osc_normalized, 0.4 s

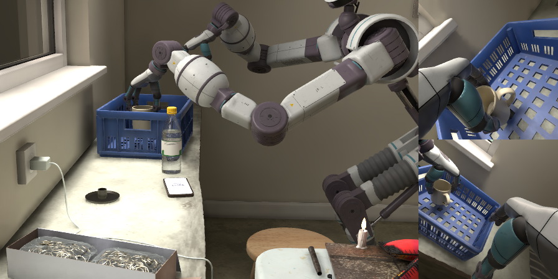R 752 -152 926, 0 0 -100, 100 0 0, 119, tips 21 -14 152, 30 130 154, 6 130 155. L 931 76 801, 0 0 -100, -87 50 0, 69, tips 21 -12 153, 30 -100 154, 6 -104 155. Camera 706 2056 1181, -1 -97 -24, -100 0 2

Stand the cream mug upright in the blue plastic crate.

[0.000, 0.000, 0.000, 0.000, 0.000, 0.000, -1.00, 0.000, 0.000, 0.000, 0.000, 0.000, 0.000, 0.000, 0.000, 0.000, 0.000, 0.000, -0.039, 0.000, 0.000, 0.000, 0.09, 0.000, 0.000, 0.000, 0.000, 0.000, 0.000, 0.000, 0.000, 0.000]
